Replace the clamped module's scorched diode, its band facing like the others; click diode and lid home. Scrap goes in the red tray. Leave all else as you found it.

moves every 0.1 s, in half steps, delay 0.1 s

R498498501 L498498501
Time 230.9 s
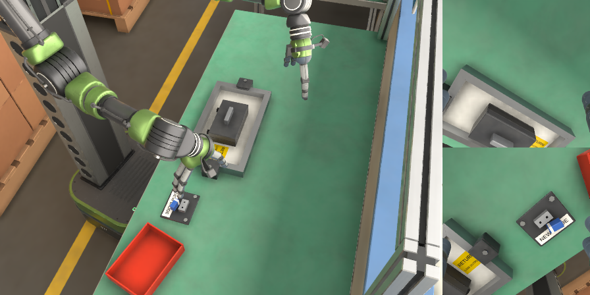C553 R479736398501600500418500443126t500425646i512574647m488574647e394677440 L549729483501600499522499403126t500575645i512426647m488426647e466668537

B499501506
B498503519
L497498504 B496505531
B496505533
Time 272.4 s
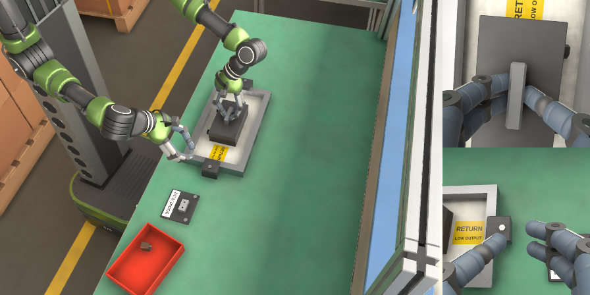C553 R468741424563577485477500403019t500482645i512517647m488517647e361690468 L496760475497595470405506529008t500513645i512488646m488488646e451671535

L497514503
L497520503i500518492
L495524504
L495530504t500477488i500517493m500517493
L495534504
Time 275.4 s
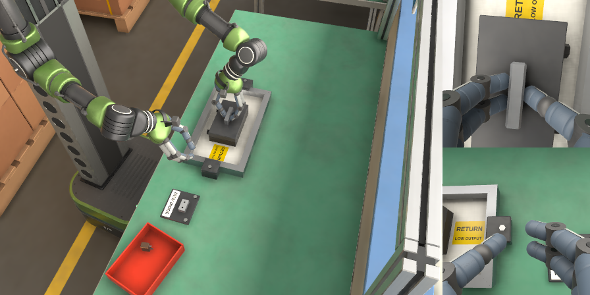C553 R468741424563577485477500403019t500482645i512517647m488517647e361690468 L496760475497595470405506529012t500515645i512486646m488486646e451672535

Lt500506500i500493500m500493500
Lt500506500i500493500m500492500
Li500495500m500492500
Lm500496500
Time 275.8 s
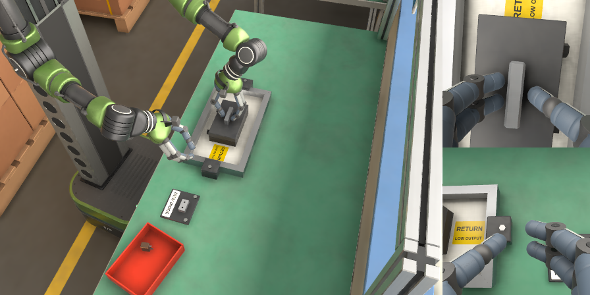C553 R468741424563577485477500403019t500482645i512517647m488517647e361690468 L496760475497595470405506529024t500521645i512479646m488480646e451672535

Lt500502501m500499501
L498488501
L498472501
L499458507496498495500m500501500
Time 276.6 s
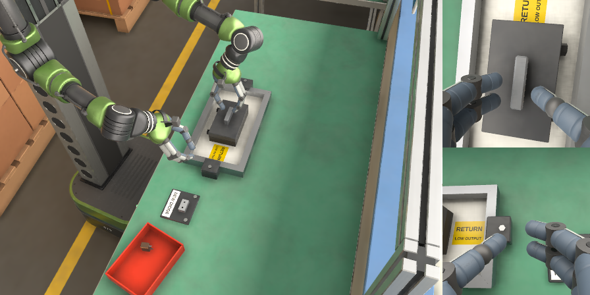C553 R468741424563577485478500403019t500482645i512517647m488517647e361690468 L496751478506593465405516527028t500523646i512478646m488478647e443678542

L490460569481472471500
L485466578483466475500
L482470583484460478500
L481472586486458478500
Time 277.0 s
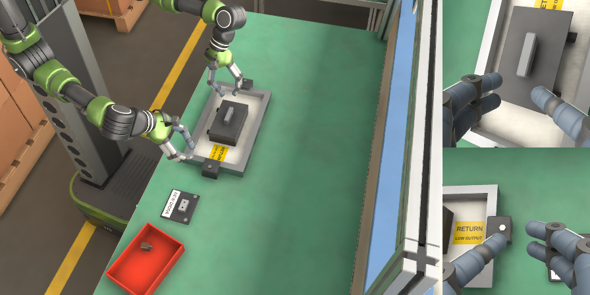C553 R468741424563577485477500403019t500482645i512517647m488517647e361690468 L496745489526587458406533510028t500523646i512478646m488478647e427687556

L480474586487458479500
L479476580488460481500
L483478570489466483500
L487484551490476487500
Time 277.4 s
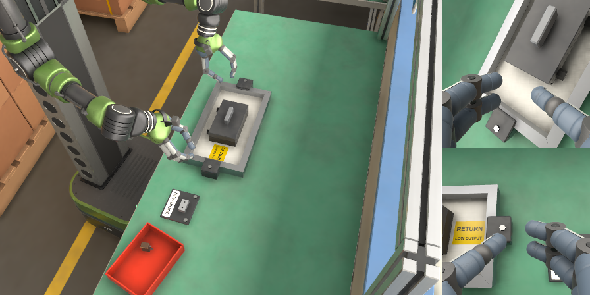C553 R468741424563577485477500403019t500482645i512517647m488517647e361690468 L493741502545580460411543485028t500523646i512478646m488478647e410690568

L493490529494486492500
hold
hold
hold
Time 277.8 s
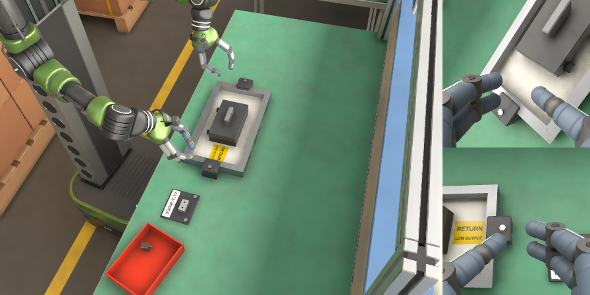C553 R468741424563577485477500403019t500482645i512517647m488517647e362690468 L492739507552576462415546477028t500523646i512478646m488478647e402690572

hold
hold
hold
hold
hold
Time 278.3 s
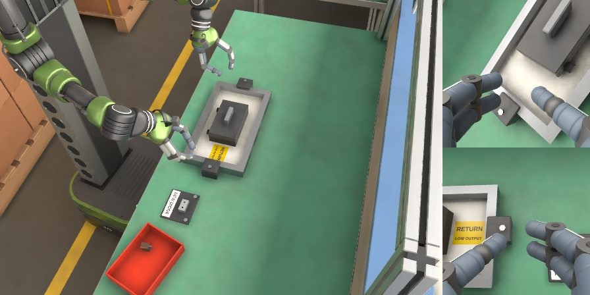C553 R468741424563577485477500403019t500482645i512517647m488517647e361690468 L492739507552576462415547477028t500523646i512478646m488478647e402690572

hold
hold
hold
hold
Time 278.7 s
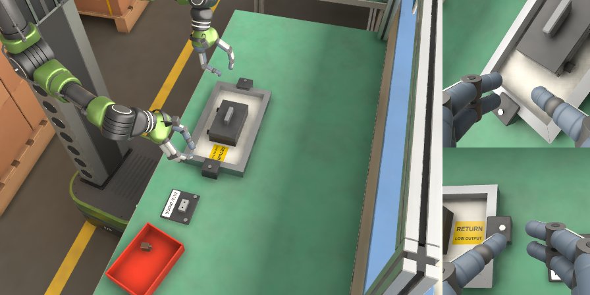C553 R468741424563577485477500403019t500482645i512517647m488517647e362690468 L492739507552576462415547477028t500523646i512478646m488478647e402690572

hold
hold
hold
hold
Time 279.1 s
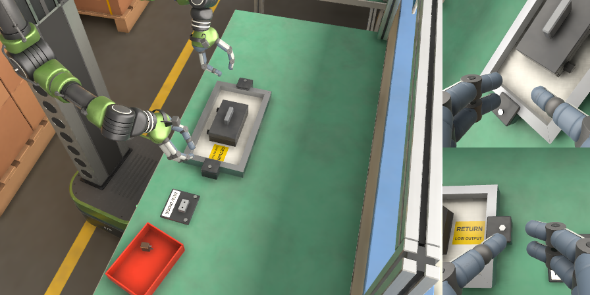C553 R468741424563577485477500403019t500482645i512517647m488517647e362690468 L492739507552576462415547477028t500523646i512478646m488478647e402690572

done
